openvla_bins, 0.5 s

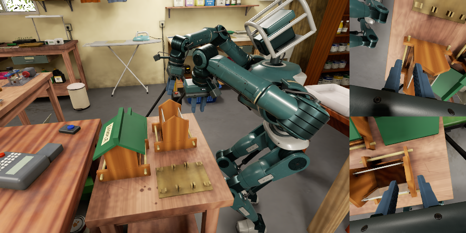R -26 -121 887, -24 86 45, -16 -49 85, 36. L 86 -30 717, -2 71 70, -99 10 -14, 22. Base. Camera 560, -2 -86 -50

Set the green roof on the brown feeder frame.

128 128 128 128 128 128 83 128 128 128 128 128 128 51 149 125 118
